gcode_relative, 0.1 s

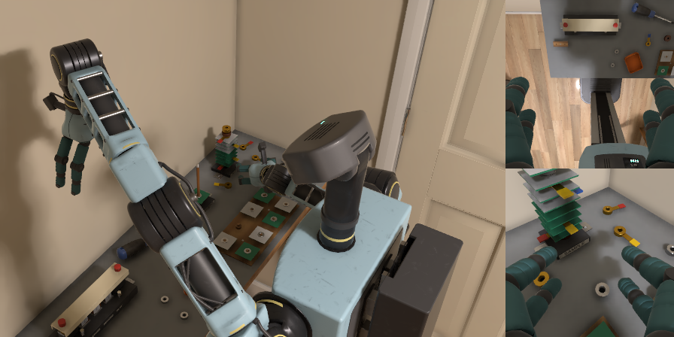R 512 -504 63, 68 -52 -51, -60 -80 0, 61, tips 19 -39 131, 19 38 131, -19 38 131, -19 -38 131. L 505 119 514, 0 0 -100, 0 -100 0, 112, tips 19 66 131, 19 -66 131, -19 -66 131, -19 66 131. Base. Camera -214 786 1302, 38 -67 -64, -86 -51 3

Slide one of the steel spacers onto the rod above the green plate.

T1 G91 G1 X-0.4 Y-0.9 Z-0.1 A0.0 B0.0 C0.0 S61.4
